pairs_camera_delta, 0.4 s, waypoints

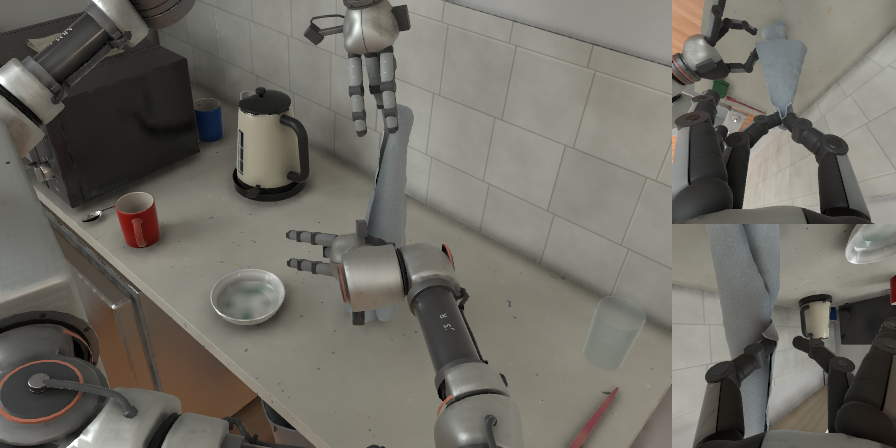R 32 37 1013, -5 -14 99, -100 3 -5, 20, tips 0 -20 144, 23 103 129, 0 18 146, -23 103 129. L 77 -186 921, 25 79 56, 26 -61 75, 0, tips 0 8 145, 23 -78 145, 0 -8 147, -23 -77 145. Base. Camera 857, 1 -79 -61

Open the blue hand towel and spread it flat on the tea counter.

R: position x=+7 y=+0 z=+0 rotation rx=-0.2 ry=-0.1 rz=+0.0 grip=-10 thumb thumb_x=+0 thumb_y=+5 thumb_z=+0 index index_x=+0 index_y=+0 index_z=+0 middle middle_x=+0 middle_y=-6 middle_z=+0 ring ring_x=+0 ring_y=+0 ring_z=+0 | L: position x=+1 y=+0 z=+0 thumb thumb_x=+0 thumb_y=-33 thumb_z=-23 index index_x=+0 index_y=+0 index_z=+0 middle middle_x=+0 middle_y=+47 middle_z=-39 ring ring_x=+0 ring_y=-1 ring_z=+0 | base forward=+0 left=+0 turn_left=+0.0
